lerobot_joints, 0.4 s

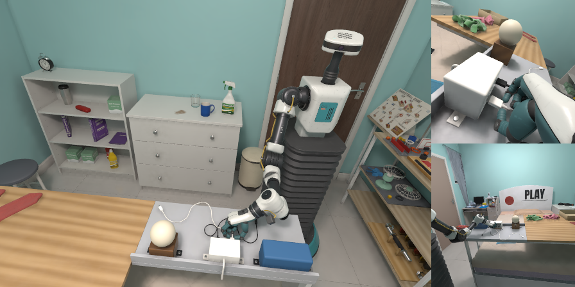R joints 29 13 66 -38 -77 99, 553 -478 30, 30 -21 -93, -9 -98 20, 4, tips 18 33 106, 18 61 108, 7 44 74, -10 40 66, -21 39 59. Torso joints 338. Base. Camera 1115 -598 842, -84 5 -54, 2 100 6
{"j1.pos": 29.1, "j2.pos": 13.2, "j3.pos": 66.2, "j4.pos": -37.6, "j5.pos": -77.4, "j6.pos": 98.7, "grip.pos": 5, "thumb_x.pos": 17.5, "thumb_y.pos": 33.2, "thumb_z.pos": 106.3, "index_x.pos": 18.2, "index_y.pos": 61.2, "index_z.pos": 107.8, "middle_x.pos": 6.6, "middle_y.pos": 44.0, "middle_z.pos": 73.7, "ring_x.pos": -9.9, "ring_y.pos": 39.9, "ring_z.pos": 65.7, "little_x.pos": -21.4, "little_y.pos": 38.8, "little_z.pos": 59.5, "t1.pos": 337.8, "forward.pos": 0.0, "left.pos": 0.0, "turn_left.pos": 0.0}

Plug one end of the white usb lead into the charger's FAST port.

{"j1.pos": 30.6, "j2.pos": 12.8, "j3.pos": 63.7, "j4.pos": -38.4, "j5.pos": -78.0, "j6.pos": 100.2, "grip.pos": 0, "thumb_x.pos": 19.2, "thumb_y.pos": 45.8, "thumb_z.pos": 99.7, "index_x.pos": 20.8, "index_y.pos": 45.8, "index_z.pos": 100.8, "middle_x.pos": 6.7, "middle_y.pos": 44.0, "middle_z.pos": 68.4, "ring_x.pos": -9.9, "ring_y.pos": 40.5, "ring_z.pos": 60.9, "little_x.pos": -20.4, "little_y.pos": 40.4, "little_z.pos": 54.8, "t1.pos": 337.8, "forward.pos": 0.1, "left.pos": 0.0, "turn_left.pos": 0.0}
